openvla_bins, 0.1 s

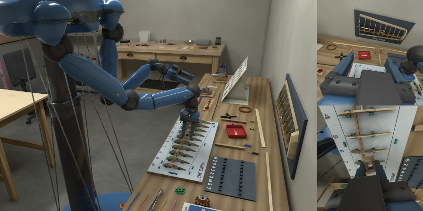R 148 146 1323, -9 95 29, 97 15 -18, 30. L 169 -142 1435, 90 42 -16, -33 38 -86, 94. Base. Camera 752, -2 -92 -40

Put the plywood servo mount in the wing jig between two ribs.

128 124 138 125 135 126 4 128 128 128 128 128 128 255 128 128 128
